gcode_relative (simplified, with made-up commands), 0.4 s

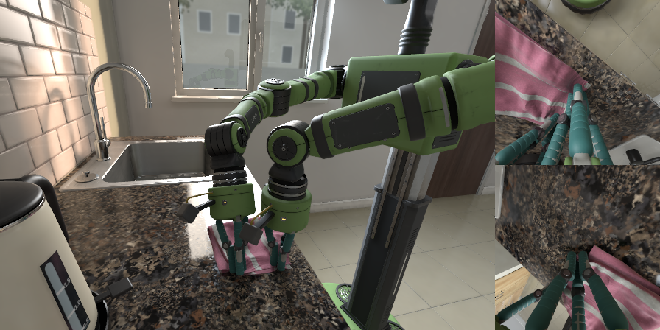R 596 109 927, 7 43 -90, 77 -60 -22, 6. L 519 127 924, 0 0 -100, -76 65 0, 6. Camera 750 408 1251, -45 -82 -36, -88 47 4

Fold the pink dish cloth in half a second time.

T1 G91 G1 X-0.3 Y-3.5 Z10.0 A0.0 B0.0 C0.0 S5.7
T2 G91 G1 X0.2 Y-2.6 Z9.9 A0.0 B0.0 C0.0 S3.6
